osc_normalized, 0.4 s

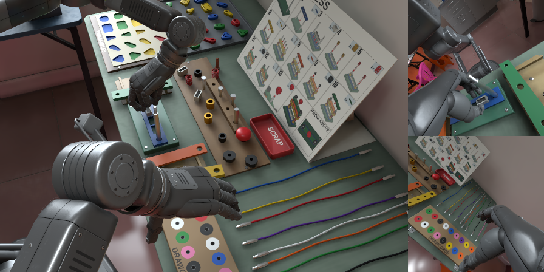R 438 -256 246, 0 0 -100, 97 25 0, 96, tips 15 -12 123, 21 106 124, 4 106 125, -13 107 122, -28 104 102. L 448 209 55, -3 1 -100, 99 15 -3, 19, tips 15 -30 124, 24 -64 126, 6 -64 125, -10 -40 61, -22 -39 56. Camera 377 -574 784, 18 64 -74, 96 -28 -1

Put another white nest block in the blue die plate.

[0.000, 0.000, 0.000, 0.000, 0.000, 0.000, -1.00, 0.000, 0.000, 0.000, 0.000, 0.000, 0.000, 0.000, 0.000, 0.000, 0.000, 0.000, 0.000, 0.000, 0.000, 0.000, 0.082, 0.016, 0.078, 0.009, -0.012, 0.419, 0.59, 0.000, 0.000, 0.000, 0.000, 0.000, 0.000, 0.000, 0.000, 0.000, 0.001, -0.003, 0.018, -0.002, -0.004, 0.004]
